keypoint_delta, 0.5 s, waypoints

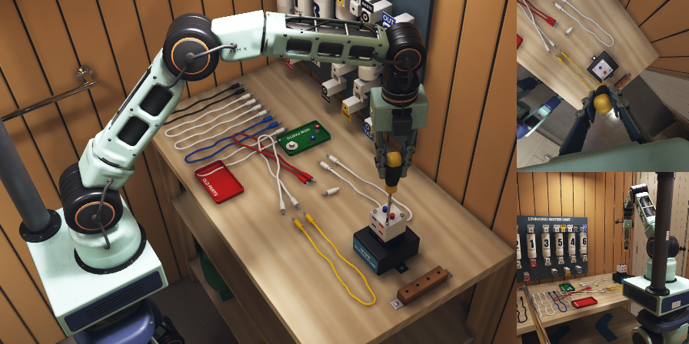R 191 872 870, 0 100 1, 100 0 1, 28. Base. Camera 2037, -6 70 71, 100 9 0

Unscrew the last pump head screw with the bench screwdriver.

R500508500531500489467500511 B500500500
